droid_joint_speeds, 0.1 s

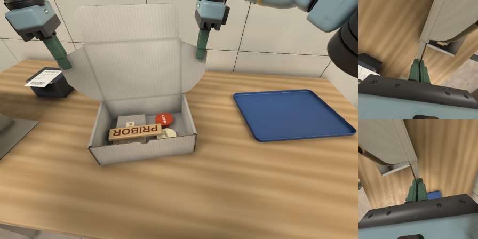R joints 143 15 -93 47 109 -101 -47, 654 -147 1013, -2 12 -99, 99 -15 -4, 2. L joints 140 20 -85 47 101 -105 -52, 659 198 1012, -2 -12 -99, -99 -13 3, 2. Torso joints 298. Base. Head -10 45. Camera 227 -14 1201, 70 -12 -71, -17 -98 0

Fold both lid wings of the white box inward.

[0.22, 0.26, -0.25, 0.79, 0.14, 0.33, 2.03, 1.00, 0.17, 0.35, -0.25, 0.92, 0.19, 0.33, 2.09, 1.00, -0.007, 0.000, 0.000, 0.00, 0.00, 0.00]
